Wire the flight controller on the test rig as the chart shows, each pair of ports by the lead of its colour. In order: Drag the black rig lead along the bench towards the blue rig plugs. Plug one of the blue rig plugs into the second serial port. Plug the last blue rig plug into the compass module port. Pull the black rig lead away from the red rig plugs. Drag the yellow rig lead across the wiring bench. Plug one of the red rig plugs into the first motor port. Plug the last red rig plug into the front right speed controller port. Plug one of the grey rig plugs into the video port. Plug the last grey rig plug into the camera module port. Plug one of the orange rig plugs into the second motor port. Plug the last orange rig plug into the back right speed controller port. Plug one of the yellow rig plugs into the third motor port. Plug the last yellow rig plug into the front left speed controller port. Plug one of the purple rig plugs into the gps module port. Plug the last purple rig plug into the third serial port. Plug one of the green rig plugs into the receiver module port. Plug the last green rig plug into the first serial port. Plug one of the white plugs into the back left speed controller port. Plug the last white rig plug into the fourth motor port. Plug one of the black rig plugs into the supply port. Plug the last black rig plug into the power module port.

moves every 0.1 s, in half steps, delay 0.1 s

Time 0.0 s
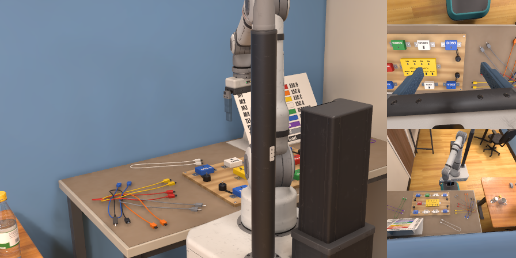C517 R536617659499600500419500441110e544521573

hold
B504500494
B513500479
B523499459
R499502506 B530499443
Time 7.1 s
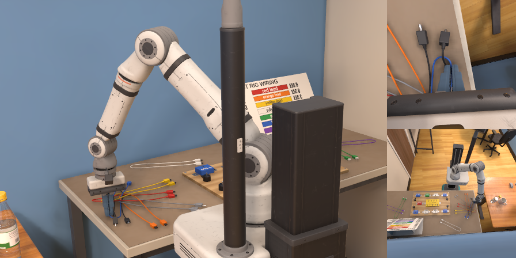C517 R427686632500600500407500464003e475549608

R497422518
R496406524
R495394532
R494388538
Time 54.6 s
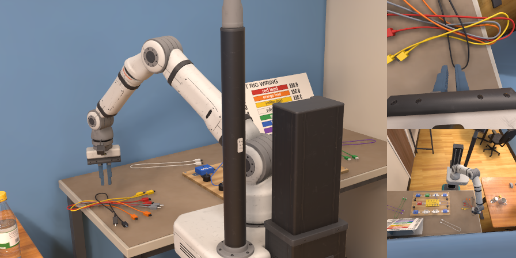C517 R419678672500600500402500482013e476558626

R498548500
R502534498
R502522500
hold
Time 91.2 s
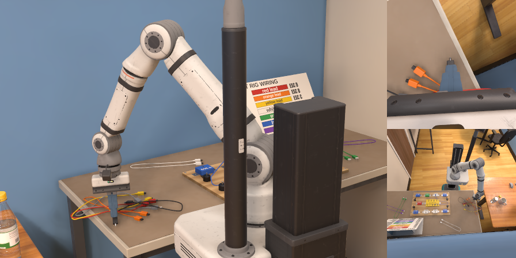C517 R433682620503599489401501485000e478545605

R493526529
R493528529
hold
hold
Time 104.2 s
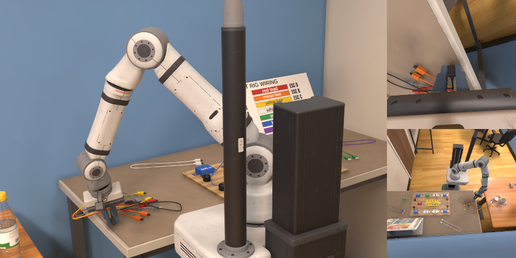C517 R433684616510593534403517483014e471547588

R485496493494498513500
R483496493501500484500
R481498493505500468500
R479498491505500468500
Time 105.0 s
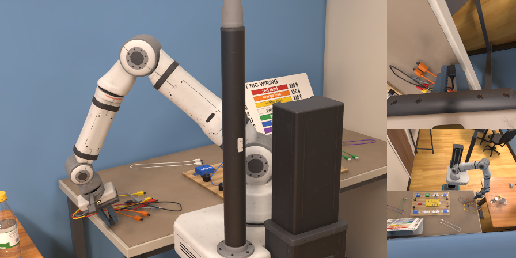C517 R432685615529588536408537485014e464553587

R489496494491498545500
R491496494489498545500
R489496494489498545500
R489496494491498541500
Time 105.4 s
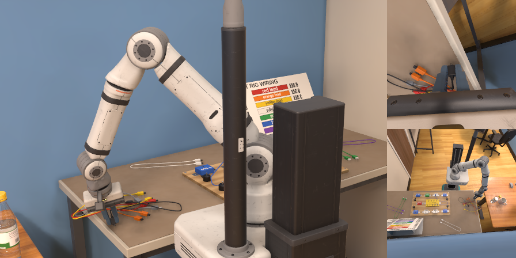C517 R433684615510594534403517483014e471547588

R485498493496498513500
R481498493501500484500
R479498493505500468500
R479498493505500468500
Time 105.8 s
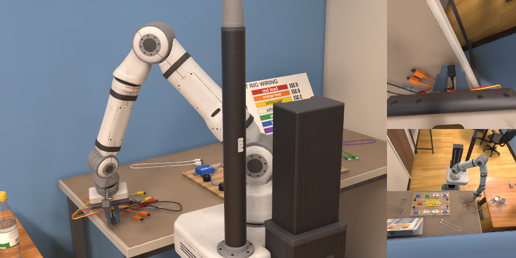C517 R433684615504595532402510483014e473545589

R479498491503498468500
R481498491503498472500
R483496491500498500500
R487496494496498528500
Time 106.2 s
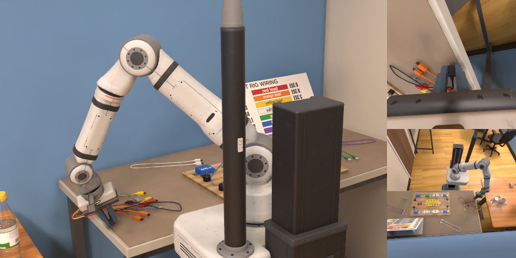C517 R432685615530588536408537484014e464553587

R489496494491498545500
R489496494489498545500
R488496496491498545500
R489498494491498541500
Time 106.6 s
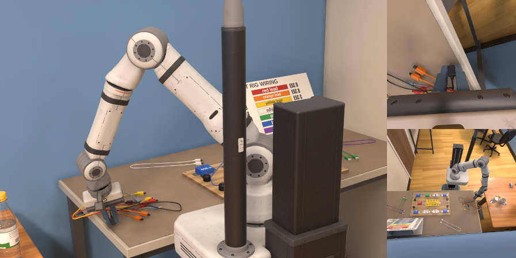C517 R433684615510594534403517483014e471547588

R485498493496498513500
R481498493501500484500
R479498493503500468500
R479498493505500468500
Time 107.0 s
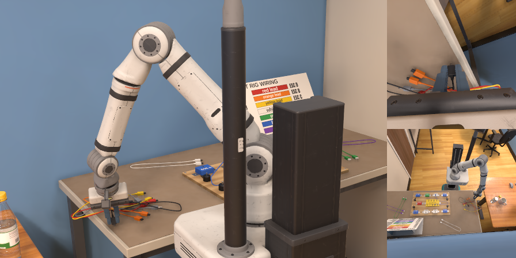C517 R433684615505594533402511483014e473545589

R479498493505498468500
R479498491504498472500
R483496491498498500500
R487496494493498529500
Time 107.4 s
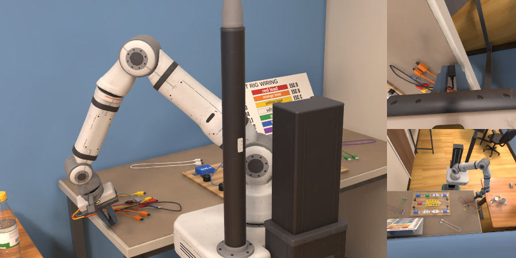C517 R432685615530588537409537485014e464553587

R489496494491498545500
R489496494491498545500
R488498496491498545500
R488498496491498541500
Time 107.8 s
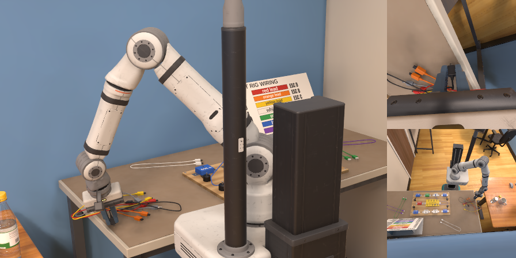C517 R433684615510593534403517483014e471547588

R485498493496498513500
R481498493501500484500
R479498493505500468500
R479498493505500468500
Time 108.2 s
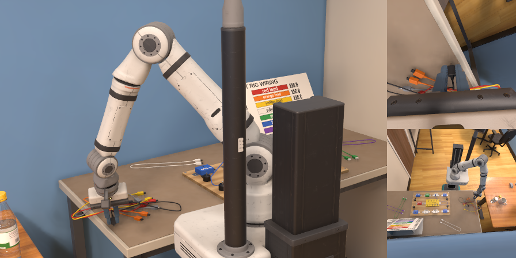C517 R433684615505594533402511483014e473545588

R479498493503498468500
R479498493503498472500
R483498493500498500500
R487496494495498530500
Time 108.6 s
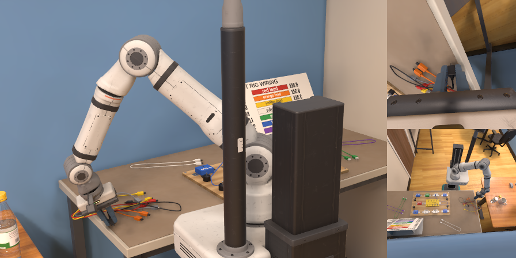C517 R432685615530588536409537484014e464553587

R489496494491498545500
R488496496491498545500
R488498496491498545500
R488498496491498541500
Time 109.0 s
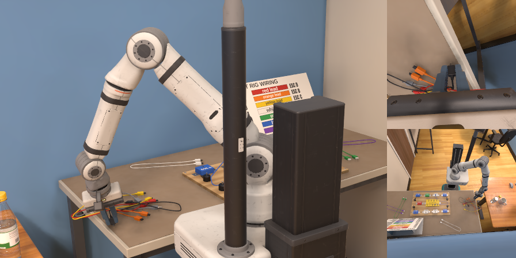C517 R432684615510594534403517483014e470547588

R485498493496498513500
R481498493501498484500
R479500493505500468500
R479500493505500468500
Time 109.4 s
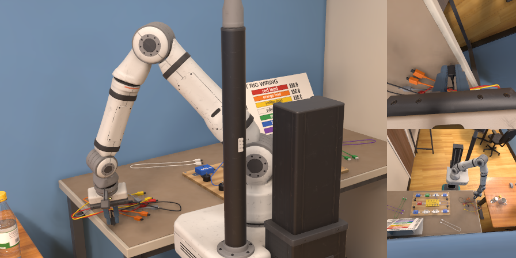C517 R433684615505594532402511483014e473545588

R479500493505498468500
R479498493502498474500
R483498493498498500500
R487496494494498527500
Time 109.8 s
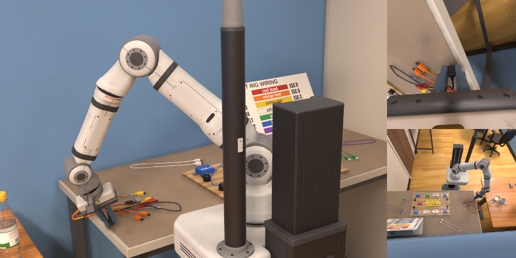C517 R432685615530588536408537485014e464553587

R489496494493498545500
R488498496490498547500
R488498496491498545500
R488498496491498543500
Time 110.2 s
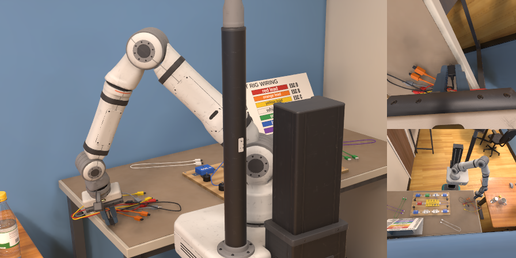C517 R432684615510594534403516483014e470547588

R487500494493498529500
hold
hold
R485500493497498508500
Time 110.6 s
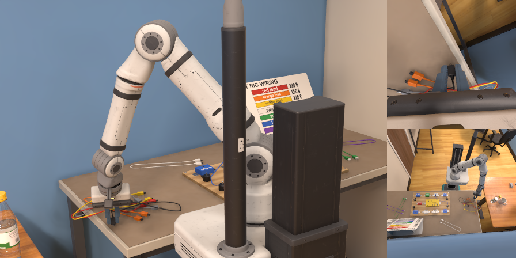C517 R433684615494595531401499483014e475543589

hold
hold
hold
R483500493499498492500
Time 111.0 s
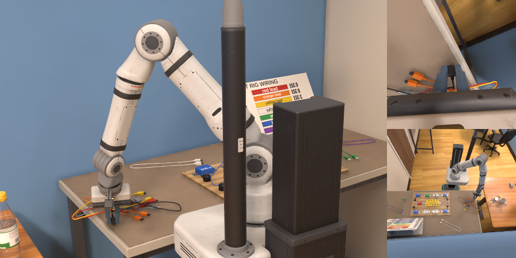C517 R433684615493595531401499483014e475543589

R483500491502498476500
R483500491503498468500
R483500491503498468500
R483500491503500466500
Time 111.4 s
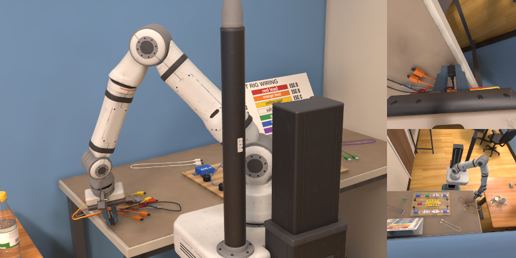C517 R432684615510594534403516483014e471547588

R483500491503500470500
R485500492498498498500
R489498492494498527500
R493498495491498543500
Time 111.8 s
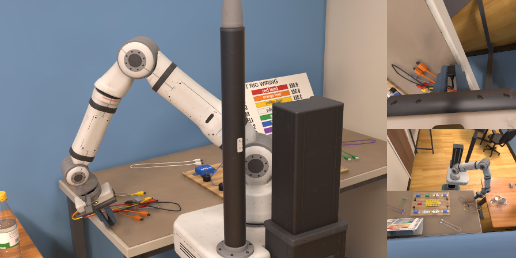C517 R431684614529589536408536484014e464553587

R493498495489498545500
R490500496491498545500
R491500494491498541500
R487500494496498513500
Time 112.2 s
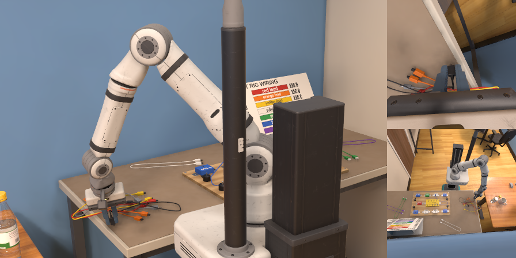C517 R432684614502595532402508483014e473545588

R483500493499498484500
R481500493503500466500
R481502493505500466500
R481502493505500468500
